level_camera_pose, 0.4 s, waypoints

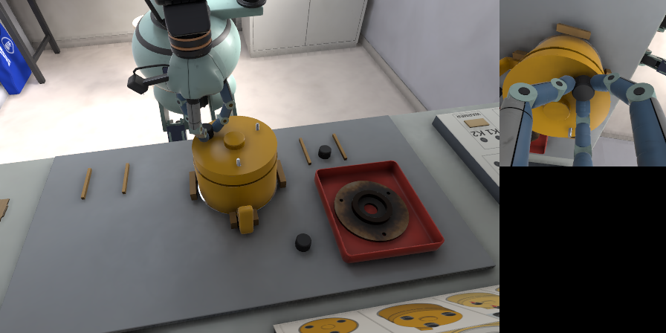R -88 372 431, 0 100 -1, 13 1 99, 21, tips 0 -19 146, 17 9 146, -15 9 147. Base. Camera 518, -2 74 67, 100 2 0
R478593358500600499513501599021t500500500i500500500m500500500 B500500500

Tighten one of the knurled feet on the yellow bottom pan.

R478593358500600499581501559006t500508496i487495494m511493494
